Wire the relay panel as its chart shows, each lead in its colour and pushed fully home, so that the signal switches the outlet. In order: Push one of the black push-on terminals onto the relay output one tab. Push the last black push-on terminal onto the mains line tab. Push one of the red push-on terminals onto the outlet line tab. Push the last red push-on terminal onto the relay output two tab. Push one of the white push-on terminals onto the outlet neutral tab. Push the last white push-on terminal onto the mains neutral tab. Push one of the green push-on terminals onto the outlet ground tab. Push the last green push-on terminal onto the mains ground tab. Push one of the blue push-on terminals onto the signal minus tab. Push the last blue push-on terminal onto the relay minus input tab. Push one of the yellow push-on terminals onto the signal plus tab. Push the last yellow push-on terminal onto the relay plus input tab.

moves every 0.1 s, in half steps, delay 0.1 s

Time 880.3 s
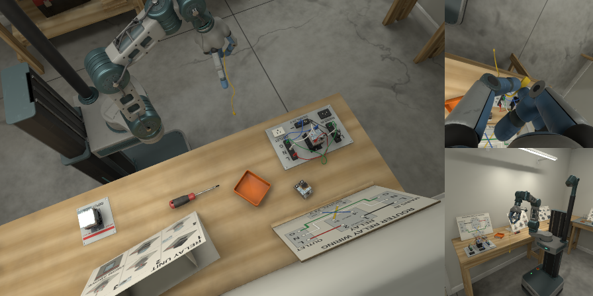C568 R487700417527595514596473503001t500491657i476500599m500510655r373500635e409662374

B506500500
B505500501
B504500501
hold
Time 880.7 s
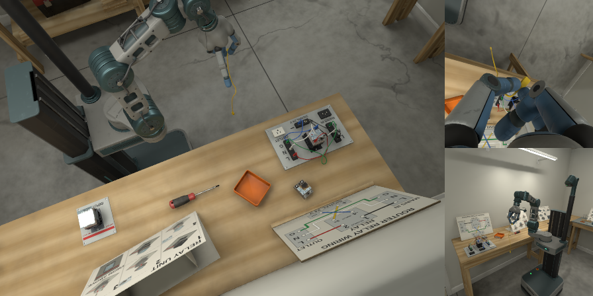C568 R489700418527595514596473503001t500491657i476500599m500510655r373500635e412662375

B501500500
hold
hold
B501500500
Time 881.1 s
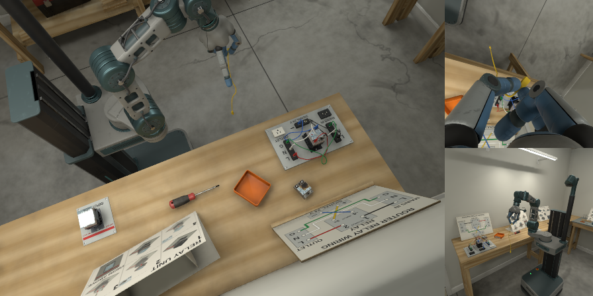C568 R489700418527595514596473503001t500491657i476500599m500510655r373500635e413662375

hold
B501500500
B502500500
hold
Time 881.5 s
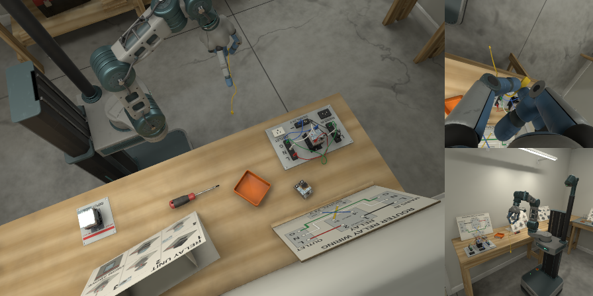C568 R490700418527595514596473503001t500491657i476500599m500510656r373500635e413662376

B502500500
B503500500
B503500500
B503500500
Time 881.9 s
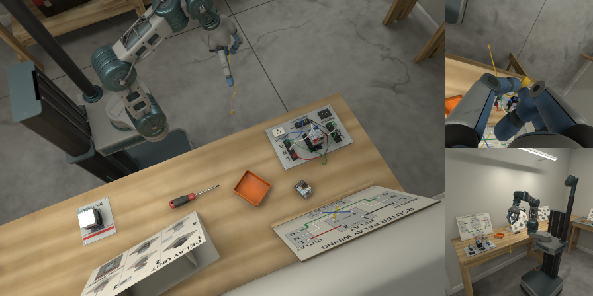C568 R491700419527595514596473503001t500491657i476500599m500510656r373500635e414662376

B503500500
B504500500
B504500500
B504500500
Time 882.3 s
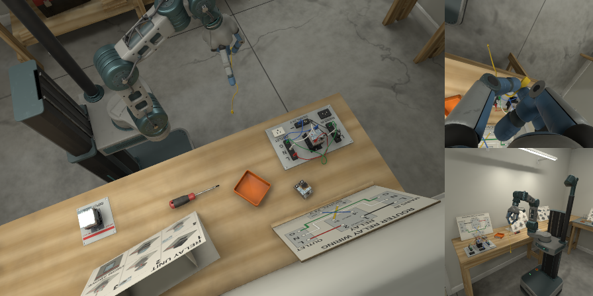C568 R492700419527595514596473503001t500491657i476500599m500510656r373500635e415662377

B504500500
B505500500
B505500500
B505500500
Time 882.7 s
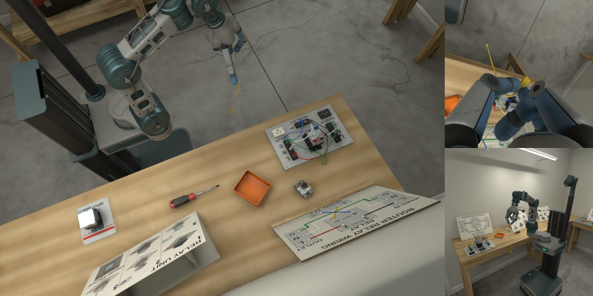C568 R494700420527595514596473503001t500491657i476500599m500510656r373500635e417662377

B505500500
B505500500
B505500500
B506500500
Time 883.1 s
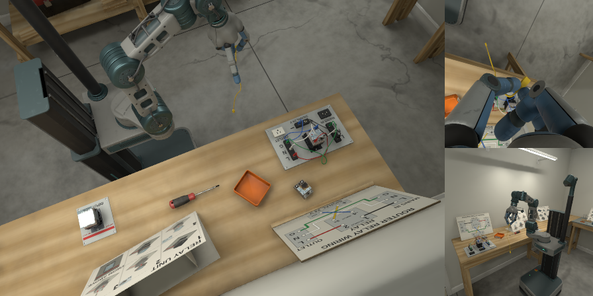C568 R496700421527595514596473503001t500491657i476500599m500510656r373500635e419662378

B506500500
B505500500
B505500500
B505500500
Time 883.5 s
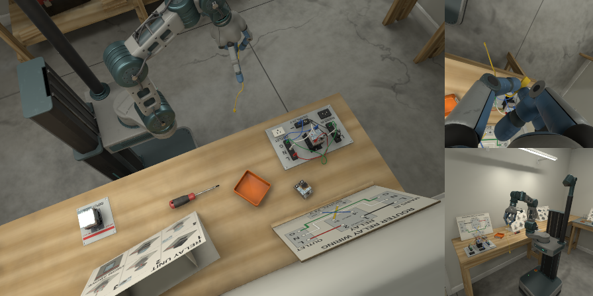C568 R499700422527595514596473503001t500491657i476500599m500510656r373500635e422662379

B505500500
B505500500
B505500500
B505500500
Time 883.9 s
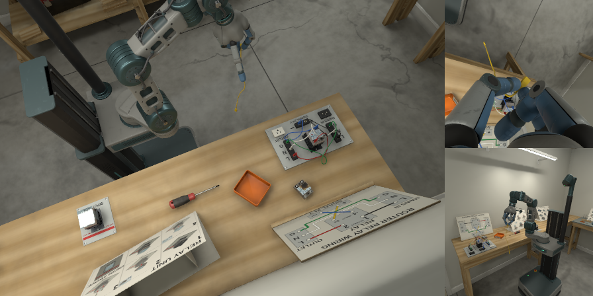C568 R501700422527595514596473503001t500491657i476500599m500511656r373500635e424662380

B505500500
B505500500
B505500500
B504500500
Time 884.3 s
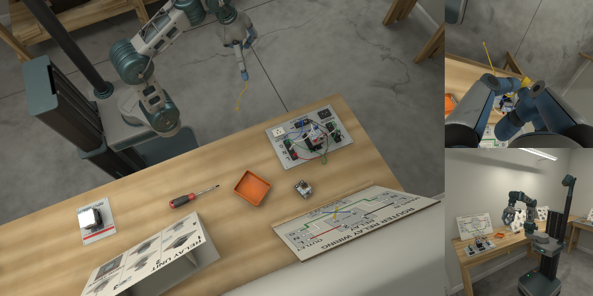C568 R503700423527595514596473503001t500491657i476500599m500511656r373500635e426662380

B504500500
B503500500
B503500500
B503500500
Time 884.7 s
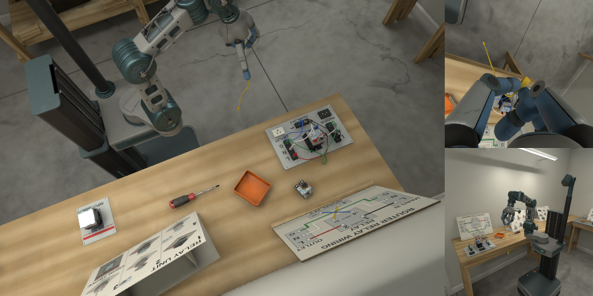C568 R504700424527595514596473503001t500491657i476500599m500511656r373500635e427662381

B503500500
B503500500
hold
B501500500
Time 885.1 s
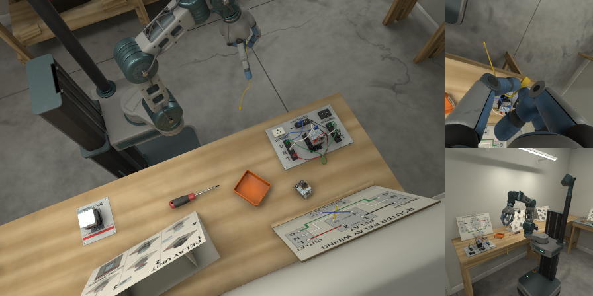C568 R505700424527595514596473503001t500491657i476500599m500511656r373500635e428662382

B501500500
hold
B501500500
hold
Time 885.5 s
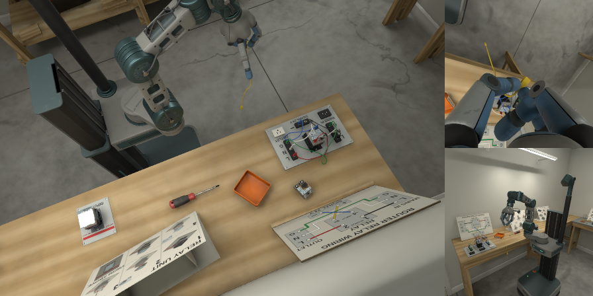C568 R506700424527595514596473503001t500491657i476500599m500511656r373500635e429662382

B507500501
B519500501
B533500501
B545500500
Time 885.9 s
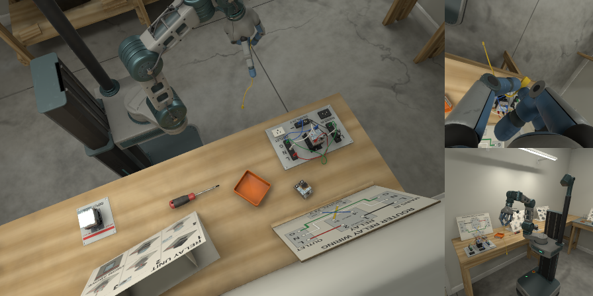C568 R511700426527595515596472503001t500491657i476500599m500511656r373500635e432662383

B553500501
B556500501
B554500501
B547500501
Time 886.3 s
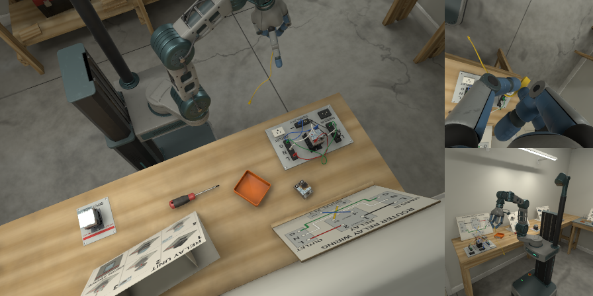C568 R533700435527595515596473503001t500491657i476500599m500511656r373500635e453662391

B535500501
B521500500
hold
hold
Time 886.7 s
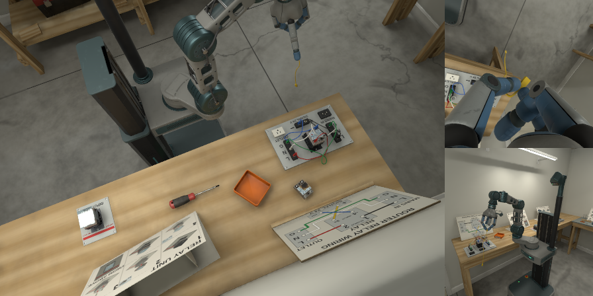C568 R545701440526595515596473503001t500491657i476500599m500511656r373500635e468662397

hold
hold
hold
hold
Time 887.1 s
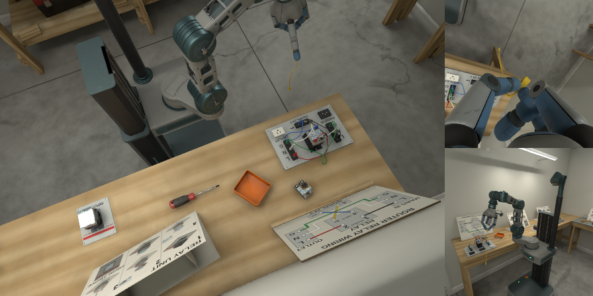C568 R545700440527595515596473503001t500491657i476500599m500511656r373500635e468662397

hold
hold
hold
hold
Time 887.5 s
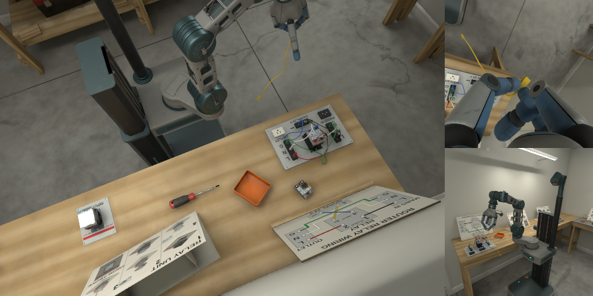C568 R545700440527595515596473503001t500491657i476500599m500511656r373500635e468662397

hold
hold
hold
hold
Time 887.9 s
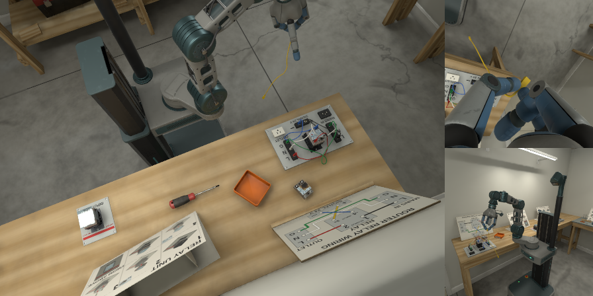C568 R545700440527595515596473503001t500491657i476500599m500511656r373500635e468662397

hold
hold
hold
hold
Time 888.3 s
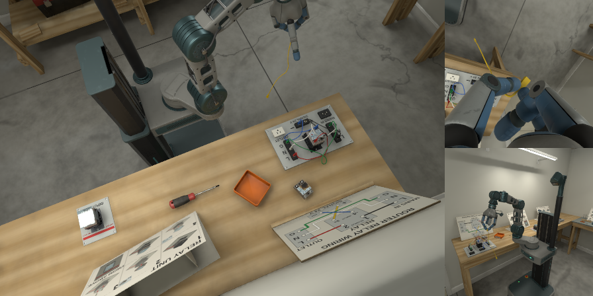C568 R545700440527595515596473503001t500491657i476500599m500511656r373500635e468662397

hold
hold
hold
hold
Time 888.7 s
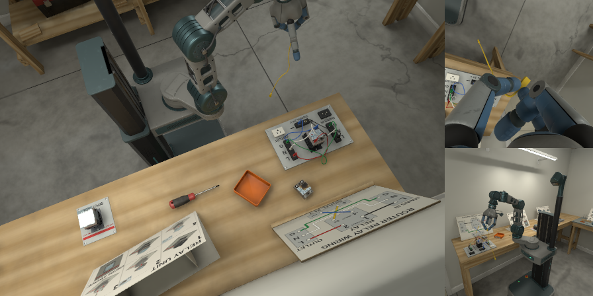C568 R545700440527595515596473503001t500491657i476500599m500511656r373500635e468662397

hold
hold
hold
hold
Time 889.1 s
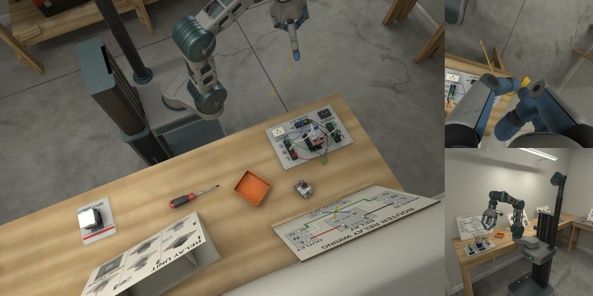C568 R545700440527595515596473503001t500491657i476500599m500511656r373500635e468662397

hold
hold
hold
hold
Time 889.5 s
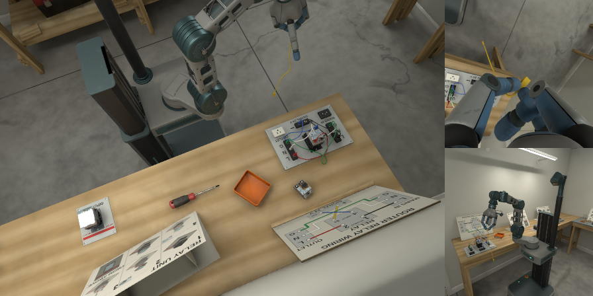C568 R545700440527595515596473503001t500491657i476500599m500511656r373500635e468662397

hold
hold
hold
hold
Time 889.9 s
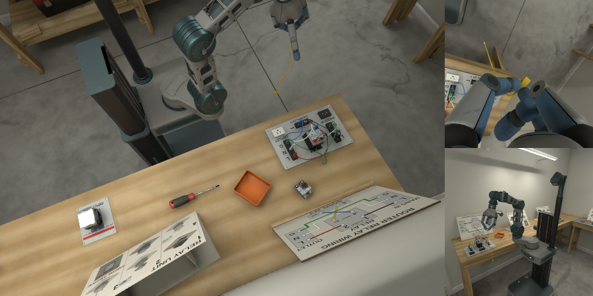C568 R545700440527595515596473503001t500491657i476500599m500511656r373500635e468662397

hold
hold
hold
hold
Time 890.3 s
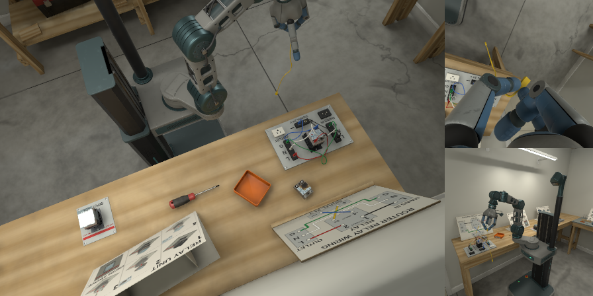C568 R545700440527595515596473503001t500491657i476500599m500511656r373500635e468662397

hold
hold
hold
hold
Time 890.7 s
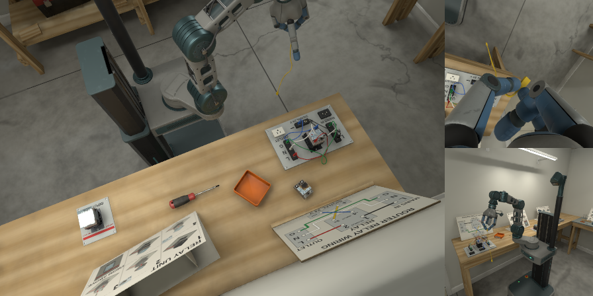C568 R545700440527595515596473503001t500491657i476500599m500511656r373500635e468662397

hold
hold
hold
hold
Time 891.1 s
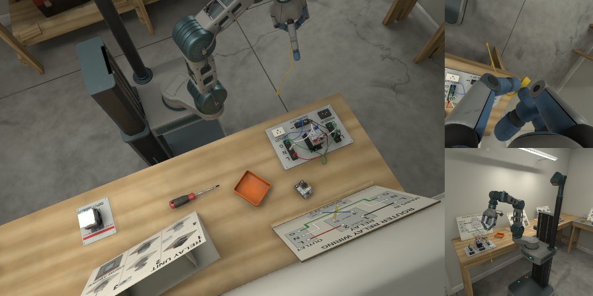C568 R545700440527595515596473503001t500491657i476500599m500511656r373500635e468662397

hold
hold
hold
hold
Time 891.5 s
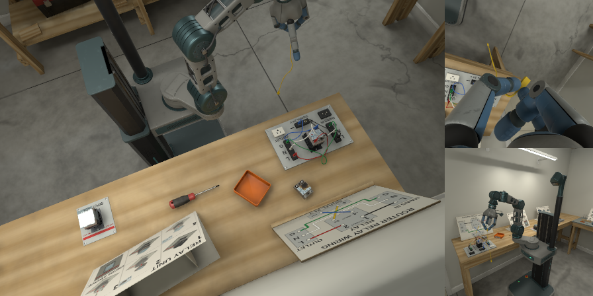C568 R545700440527595515596473503001t500491657i476500599m500511656r373500635e468662397

hold
hold
hold
hold
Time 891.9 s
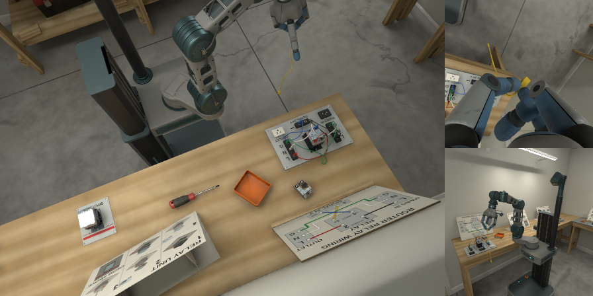C568 R545700440527595515596473503001t500491657i476500599m500511656r373500635e468662397

hold
hold
hold
hold
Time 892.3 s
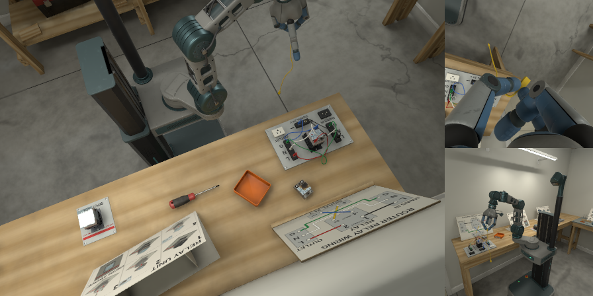C568 R545700440527595515596473503001t500491657i476500599m500511656r373500635e468662397

hold
R498512494498502501500
R496526488494504502500e488502517
R494546479491508505500e482506532
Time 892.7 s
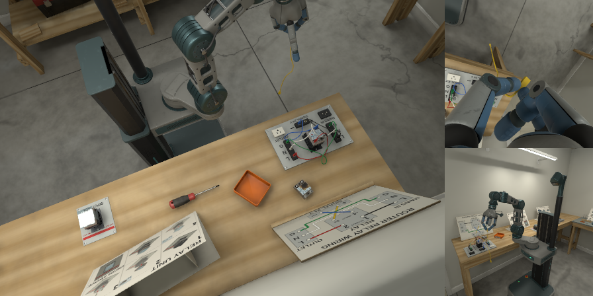C568 R544702439526596514596473503001t500491657i476500599m500511656r373500635e468662397

R492566473487512506500e482506529
R490582462482514507500
R489586457479516506500
R489588460479516506500
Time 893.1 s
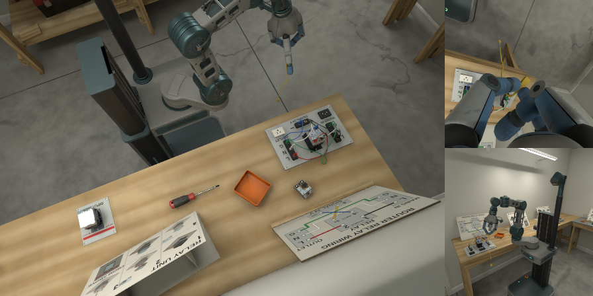C568 R542716433523597502597477497001t500491657i476500599m500511656r373500635e464663401

R489586463479516506500
R490580465474514506500
R492574471467514506500
R495568478459512507500
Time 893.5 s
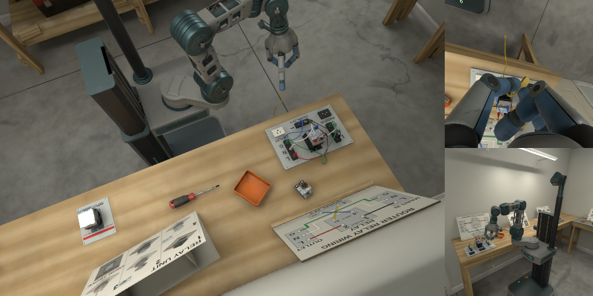C568 R540733424518597484598480490001t500491657i476500599m500511656r373500635e466663404

R496564482457510506500
R499560486454508506500
R500558484451508506500
R503556482453504505500
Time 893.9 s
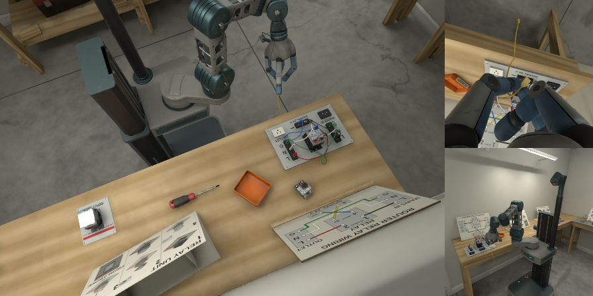C568 R539748419510586450598482489001t500491657i476500599m500511656r373500635e482662423

R510550477457498504500
R520540471464488503500
R531530465470480501500
R539522459473474501500
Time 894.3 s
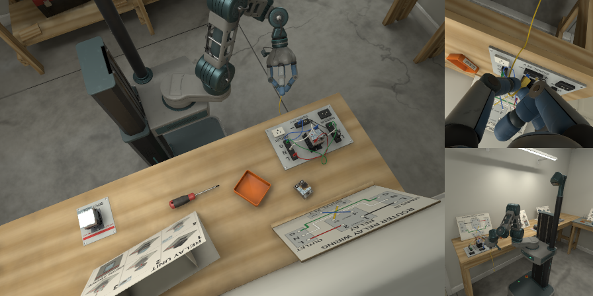C568 R542756414511571430598482498001t500491657i476500599m500511656r373500635e491666435

R543518458474472503500
R543516458477472506500
R540516460479476506500
R536514461483482508500
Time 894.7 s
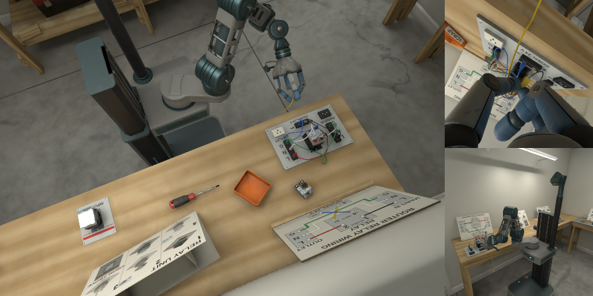C568 R551759404523558422597487520001t500491657i476500599m500511656r373500635e499670441

R534514463486486508500
R534514465489486509500
R531514465490488510500
R528512468492490509500
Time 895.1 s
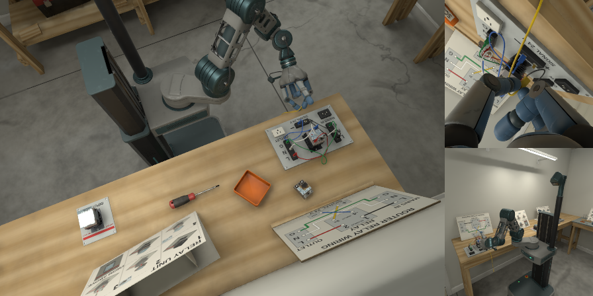C568 R559762397528552419595496530001t500491657i476500599m500511656r373500635e505675442

R526512472492490509500
R518510478492492506500
R512506486495494504500
R505502493
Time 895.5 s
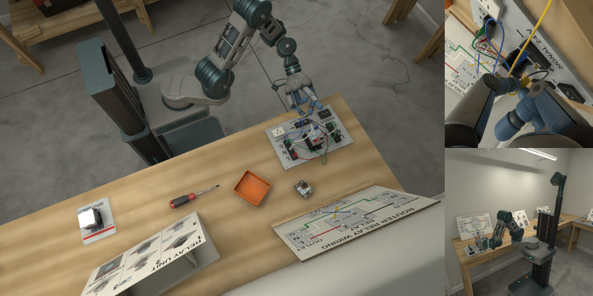C568 R563764391529549418593504536001t500491657i476500599m500511656r373500635e510678441

hold
hold
hold
hold
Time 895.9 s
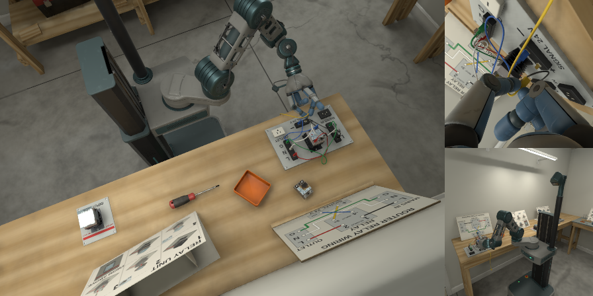C568 R564764391530549418593504537001t500491657i476500599m500511656r373500635e511678440

hold
R501500502
hold
hold
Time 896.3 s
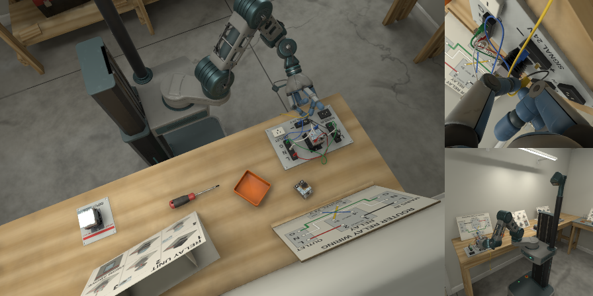C568 R564764391530549418593504537001t500491657i476500599m500511656r373500635e511678440

hold
hold
hold
hold
